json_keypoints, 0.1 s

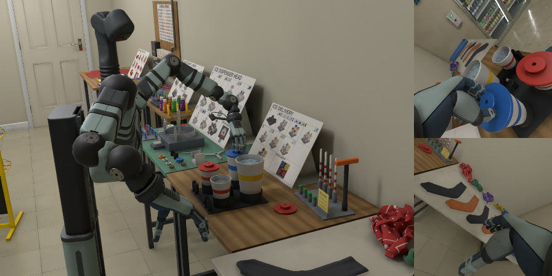R 214 -643 324, 0 0 -100, 100 0 0, 81, tips 13 -10 103, 18 89 104, 3 90 105, -11 90 102. L 506 272 174, 0 -1 -100, -16 99 -1, 31, tips 13 -18 104, 18 -61 105, 3 -62 105, -10 -56 102. Base. Camera 187 -1502 813, 11 95 -31, 99 -13 -5
{"right": {"points": [214.6, -643.0, 444.1, 164.0, -642.8, 324.3, 264.6, -642.8, 324.0], "thumb": [12.5, -10.3, 103.3], "index": [17.8, 89.0, 104.3], "middle": [3.3, 89.6, 105.3], "ring": [-10.6, 89.9, 102.2]}, "left": {"points": [506.4, 273.4, 293.9, 502.0, 297.0, 173.6, 510.0, 247.1, 174.2], "thumb": [12.5, -18.4, 104.0], "index": [18.2, -61.4, 105.4], "middle": [2.6, -61.9, 105.2], "ring": [-10.3, -55.8, 102.5]}, "base": [0.0, 0.0, 0.000]}

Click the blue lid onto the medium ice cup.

{"right": {"points": [214.2, -643.1, 444.1, 163.5, -642.8, 324.3, 264.1, -642.8, 324.0]}, "left": {"points": [505.7, 273.7, 294.4, 502.4, 290.4, 174.3, 508.2, 254.3, 174.6], "thumb": [13.5, -26.4, 101.9], "index": [18.2, -56.5, 104.5], "middle": [2.6, -58.9, 104.3], "ring": [-10.4, -55.8, 102.5]}, "base": [-0.1, 0.2, 0.000]}
